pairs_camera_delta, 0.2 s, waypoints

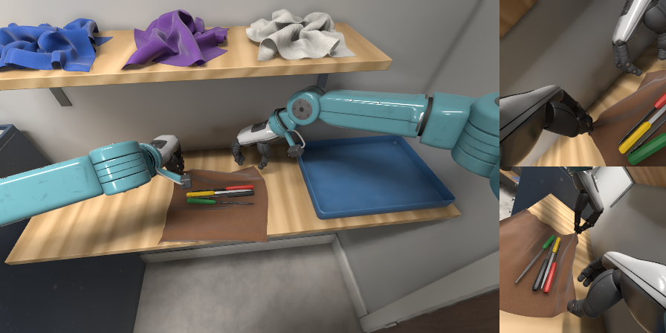R 3 -11 603, -5 66 75, -95 -26 17, 39, tips 15 19 124, 21 73 126, 4 74 126. L -178 3 559, -1 48 88, 1 88 -48, 0, tips 16 -40 125, 22 -52 126, 4 -47 124. Base. Camera 491, 0 -67 -74

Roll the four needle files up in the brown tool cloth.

R: position x=-8 y=-1 z=+5 rotation rx=+0.0 ry=-5.3 rz=-7.3 thumb thumb_x=+0 thumb_y=+0 thumb_z=+0 index index_x=+0 index_y=+1 index_z=+0 middle middle_x=+0 middle_y=+0 middle_z=+0 | L: position x=+0 y=+0 z=+0 thumb thumb_x=+2 thumb_y=-30 thumb_z=-14 index index_x=-3 index_y=+20 index_z=-9 middle middle_x=+1 middle_y=+6 middle_z=-3 | base forward=+0 left=+0 turn_left=+0.0
